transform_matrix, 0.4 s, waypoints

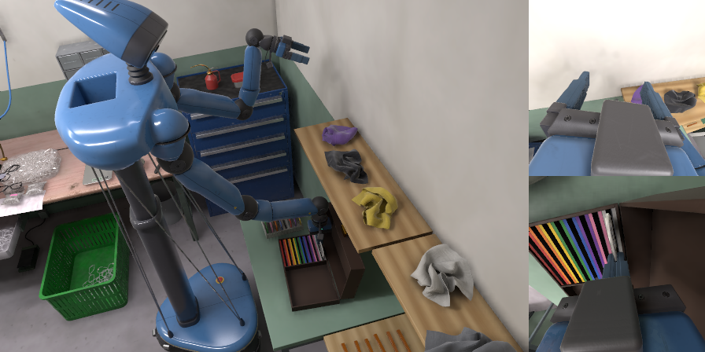R 570 -193 73, 0 0 -100, 99 -14 0, 4. L 676 235 743, 87 -32 -37, -35 -94 0, 94. Base. Camera 167 -1257 1463, 13 74 -66, 96 -26 -9
right matrix: 0.136 0.991 0.000 0.570 0.991 -0.136 0.001 -0.193 0.001 0.000 -1.000 0.073; gripper: 0.004
left matrix: 0.350 -0.346 0.870 0.676 -0.129 -0.938 -0.321 0.235 0.928 0.000 -0.373 0.743; gripper: 0.094
base: 0.000 0.000 0.000

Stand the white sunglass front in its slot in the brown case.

right matrix: 0.136 0.991 0.001 0.570 0.991 -0.136 0.001 -0.193 0.001 0.001 -1.000 0.062; gripper: 0.005
left matrix: 0.350 -0.346 0.871 0.676 -0.129 -0.938 -0.321 0.234 0.928 0.000 -0.373 0.743
